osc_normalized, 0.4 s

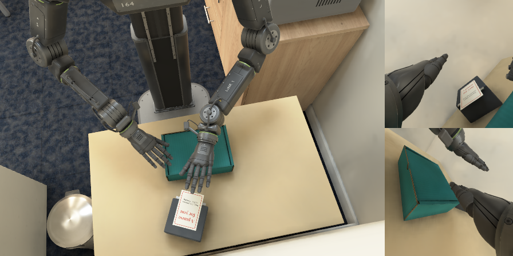R 399 -86 80, 17 15 -97, 73 64 23, 25, tips 47 87 63, 23 120 82, 4 129 86, -14 121 82, -33 101 74. L 538 34 149, 63 -28 -72, -66 29 -69, 25, tips 47 -87 62, 22 -121 81, 4 -129 85, -14 -122 81, -34 -103 72. Base. Camera 753 21 1051, -39 4 -92, 17 98 -3

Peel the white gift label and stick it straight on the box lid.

[-0.002, 0.000, 0.001, 0.000, 0.000, 0.000, 0.39, 0.000, 0.000, 0.000, 0.000, 0.000, 0.000, 0.000, 0.000, 0.000, 0.000, 0.000, 0.000, 0.000, 0.000, 0.000, 0.000, 0.000, 0.000, 0.000, 0.000, 0.000, 0.11, 0.119, 0.176, 0.106, -0.006, 0.075, 0.075, 0.007, 0.072, 0.056, 0.004, 0.128, 0.090, 0.006, 0.044, 0.038, 0.000, 0.000, 0.000]
